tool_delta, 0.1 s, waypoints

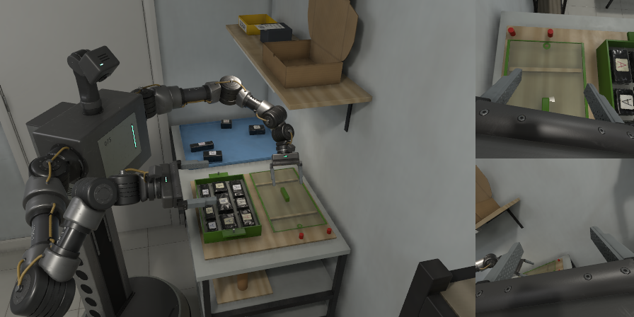R -80 588 789, 97 7 24, 21 27 -94, 110. L 204 951 1271, 8 77 -63, -100 7 -4, 102. Base. Camera 1919, 0 55 84, 100 0 0

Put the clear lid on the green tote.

R500501499500500500500 L469496454506515485500 B500500500
